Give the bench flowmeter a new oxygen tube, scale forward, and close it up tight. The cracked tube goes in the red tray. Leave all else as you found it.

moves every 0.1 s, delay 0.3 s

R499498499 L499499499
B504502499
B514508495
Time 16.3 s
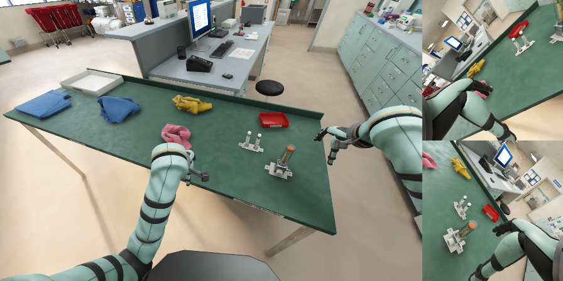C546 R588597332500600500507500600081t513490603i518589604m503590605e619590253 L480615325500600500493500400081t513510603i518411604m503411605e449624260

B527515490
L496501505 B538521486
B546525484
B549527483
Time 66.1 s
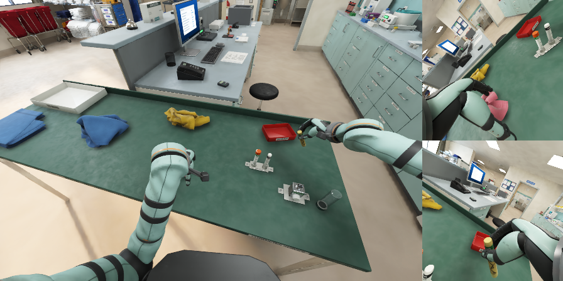C546 R585606363472592527514476596010t513528605i517550605m503551605e625562262 L480615324500600500493500400081t513510603i518411604m503411605e449624259

R497489530501496482500
R497490530501496482500
R496490530501496482500
R496490531501496482500
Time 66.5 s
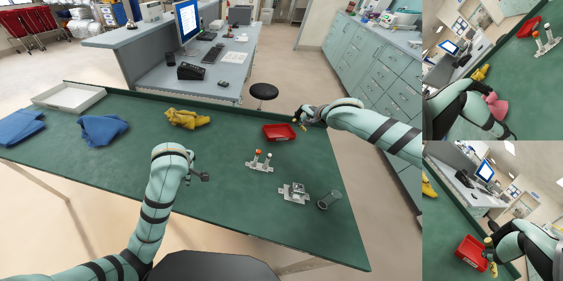C546 R584602375494596527502474596010t513528605i517550605m503551605e620562272 L480615324500600500493500400081t513510603i518411604m503411605e449624259

R497490531501496482500
R497490530501496482500t499511496
R496492529501496482500
R497497526501496483500
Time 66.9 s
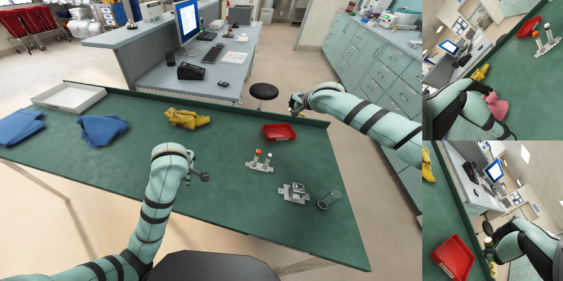C546 R584598391521594528486475596010t513528605i517550605m503551605e606560288 L480615324500600500493500400081t513510603i518411604m503411605e449624259

R497502521501497486500
R498509512501498492500
R499513505
R500508500t500510497i500494498
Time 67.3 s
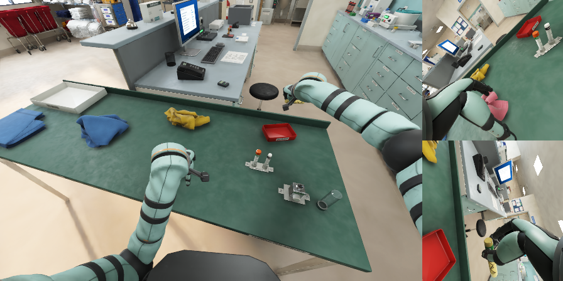C547 R584597402540587529476479595010t513528604i517549605m503551605e596558296 L480615324500600500493500400081t513510603i518411604m503411605e450624259

R500502498t500508498i500495499m500496499
hold
hold
Ri500495498
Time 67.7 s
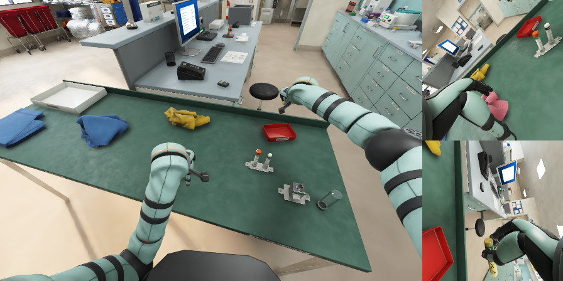C547 R584601405543585530474480594010t513528604i518549606m503551606e590561298 L480615324500600500493500400081t513510603i518411604m503411605e450624259

hold
hold
hold
Re499496501
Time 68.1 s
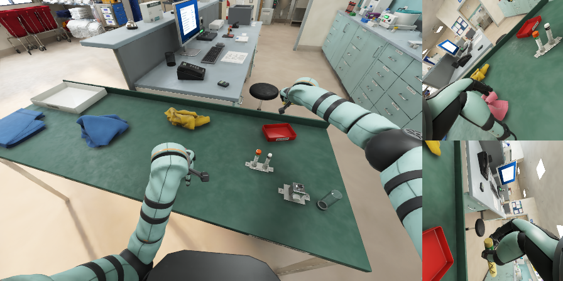C547 R584601405543585531474479594010t513527605i518549605m503551606e590561298 L480615324500600500493500400081t513510603i518411604m503411605e450624259

Re499491502
Re498488502
Re497486502
Re497487502
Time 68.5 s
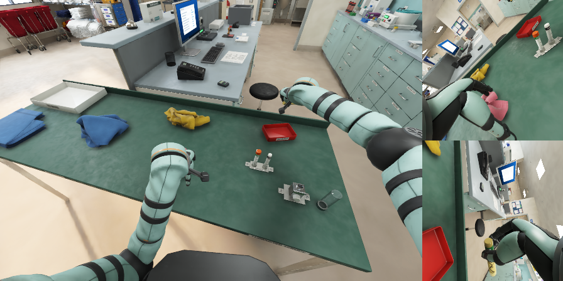C547 R584601405543585531474479594010t513527605i518549605m503551606e590558299 L480615324500600500493500400081t513510603i518411604m503411605e450624259

hold
R499498498
hold
hold
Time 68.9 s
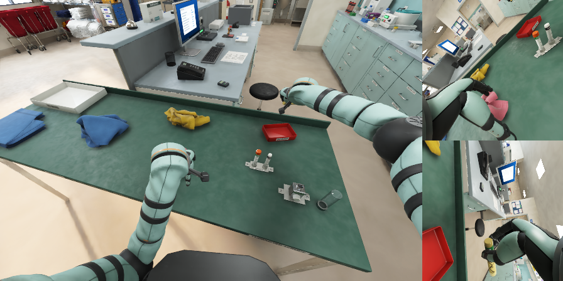C547 R584601405543585531474479594010t513527605i518549605m503551606e590554299 L480615324500600500493500400081t513510603i518411604m503411605e450624259

R499499498 L499498499
R499503498e498504501 Le504502502
R499506498e499507502 Le508505503
R499505499e500508502 L500499499e509506503
L500499499e506504503
hold
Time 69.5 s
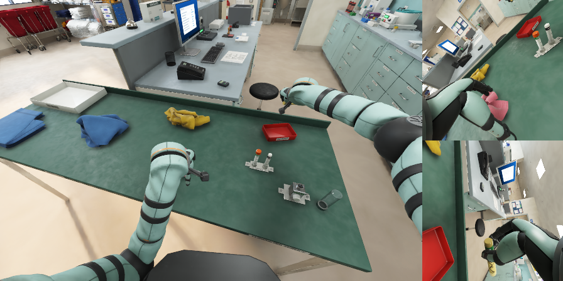C547 R584602404543585531474479594010t513527605i518549605m503551606e590554299 L480614324500600500493500400081t513510603i518411604m503411605e452624259

hold
hold
hold
hold
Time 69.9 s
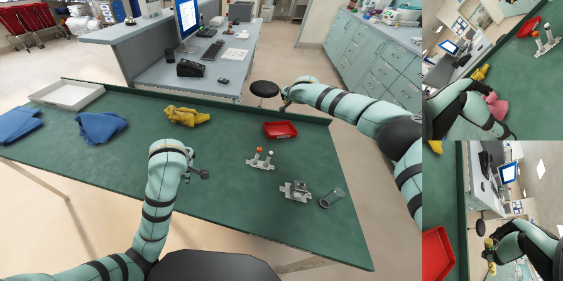C547 R584601404543585531474479594010t513527605i518549605m503551606e591553298 L480612323500600500493500400081t513510603i518411604m503411605e453623259

Le486499509
Le469497519
Le460494525
R498498498 Le457490528
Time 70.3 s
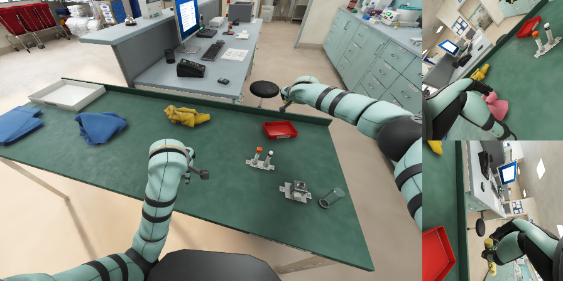C547 R584600404543585531474479594010t513527605i518549605m503551606e591553299 L480612323500600500493500400081t513510603i518411604m503411605e453623259

L499498500e456484531
Le453477534
Le452468537
Le453459538
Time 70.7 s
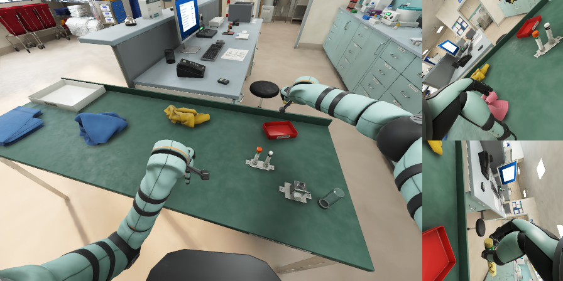C547 R584601404543585531474479594010t513527605i518549605m503551606e591553298 L480612323500600500493500400081t513510603i518411604m503411605e433619272

Le458452537
L500498498e465446535
L499496499e472444531
Ri500496499m501495498 L493486505e479453521
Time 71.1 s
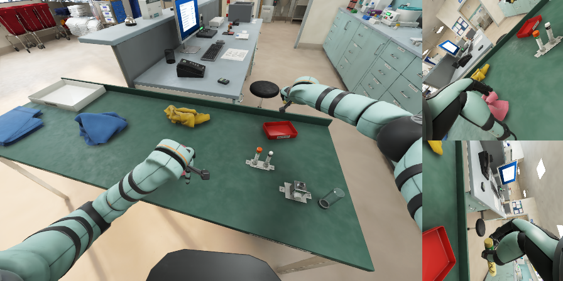C547 R584601404543585531474479594010t513527605i518549605m503551606e591553298 L480613323500600500493500400081t513510603i518411604m503411605e413602288

L488475511e484467510
L484468515
L482465516
L484469514
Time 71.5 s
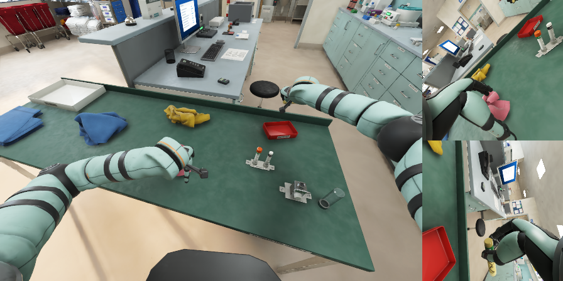C547 R584601404543585531474479594010t513527605i518549605m503551606e591553298 L479610324500600500493500400081t513510603i518411604m503411605e405585296

L488476511
L494486505
hold
L500498499
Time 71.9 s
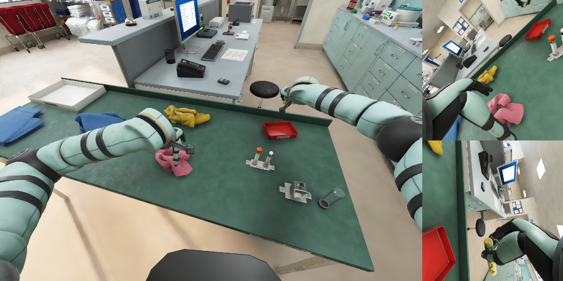C547 R584601404543585531474479594010t513527605i518549606m504551606e591553298 L471596332501600499493499400081t513510603i518411604m503411605e398573298

hold
R500499498 L500500499
R500504498e500512501 L500504499e497496502
R499512499e502526501 L500511499e494492505
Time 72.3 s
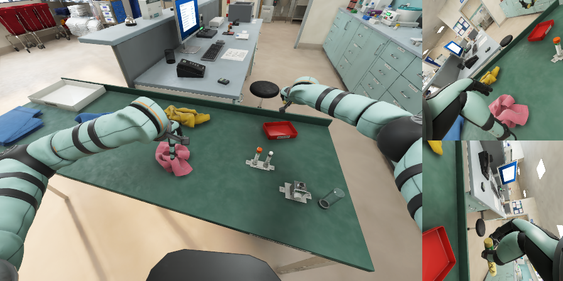C547 R584601404543585531474479594010t513527605i518549606m504551606e591553298 L470594333500600499493499400081t513510603i518411604m503411605e397572298

R500519499e504535502 L500518500e494496507
R500524500500500500500e504538502 L500523500e495502506
R500526500e503538502 L500525500e496507506
R500523498500500500500e504535502 L500522499e497509506
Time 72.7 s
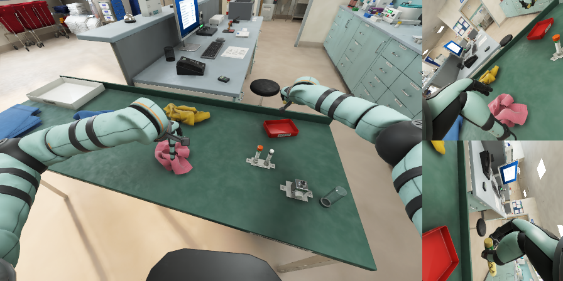C548 R584602402543585530474480594010t513527605i518549606m504551606e592557297 L470594332500600500493500400081t513510603i518411604m503411605e395565298

R500519498t501509498e504531502 L500519498e498510506
R500516498e504529503 L500517498499500500500e499511507
R500516498e504529503 L499516499e499511507
R500517499e504530503 L500517499e499511507
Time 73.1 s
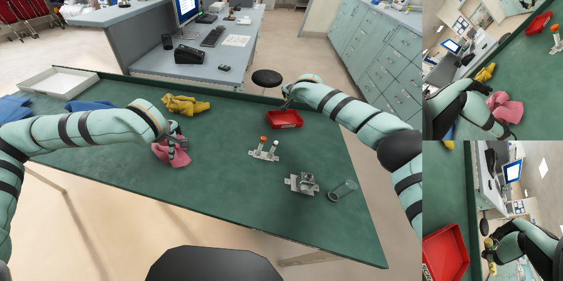C550 R584603398543585530474480594010t513527605i518549606m504551606e595562292 L470595327500600500493500400081t513510603i518411604m503411605e393558296

R500517499e503531503 L500518499e499511507
R500516498e503531503 L500516499e499510507
R500513498e503530503 L500514498501500500500e500508507
R499507498e503529504 L500509497e500505507
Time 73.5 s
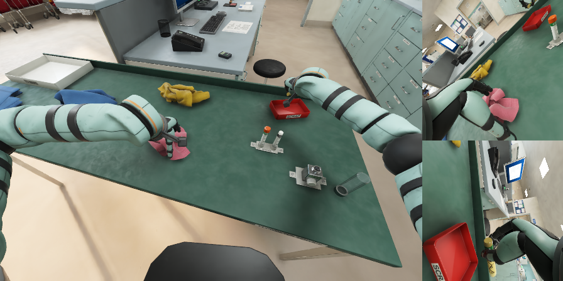C552 R583601393543585530474480594010t514528605i518549606m504551606e597565288 L469593322500600499493499400081t513510603i518411604m503411605e392552294

R499500498501500500500e500521503 Le500499505
Re498509501
hold
hold
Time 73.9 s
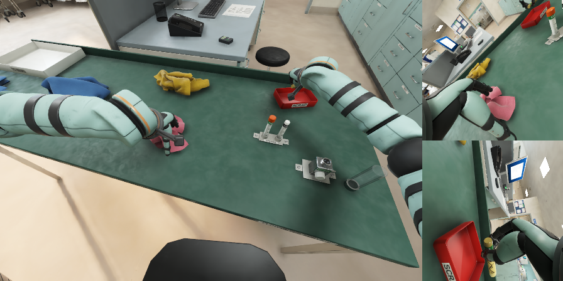C554 R583596387543585530474480594010t514528605i518549606m504551606e599568284 L469588317500600499493499400081t513510603i518411604m503411605e392544291

hold
R501500509
R503500519
R503504521
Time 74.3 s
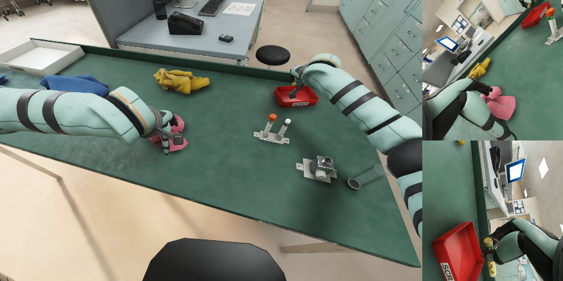C554 R583595388543585531474479594010t514528605i518549606m504551606e599568284 L469588317500600500493500400081t513510603i518411604m503411605e392544292

R503508519500500499500t500510497i499495498m500495497
R502514511t500511496i499494498
R501519502t500512496
R500522498t500510497i500495498
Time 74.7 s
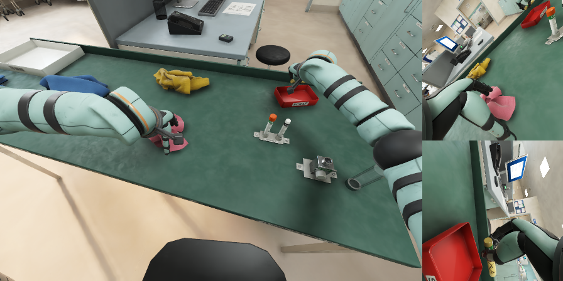C554 R584598397543585530474480594010t514528605i518549606m504551606e590566290 L469588317500600499493499400081t513510603i518411604m503411605e392544291

R500523498t499508498i500496499
R500523498
R500521498m500496499
R499518498
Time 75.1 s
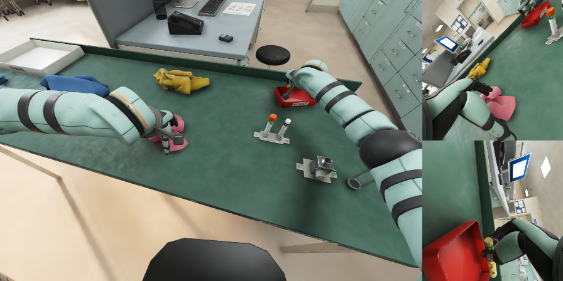C554 R584608398544585530474480594010t514528605i518549605m504551605e587570290 L469588317500600499493499400081t513510603i518411604m503411605e392544292

R499515498
R500508498
Rt500506498i500497499m500497499
Rt500502500i500499500m500499500
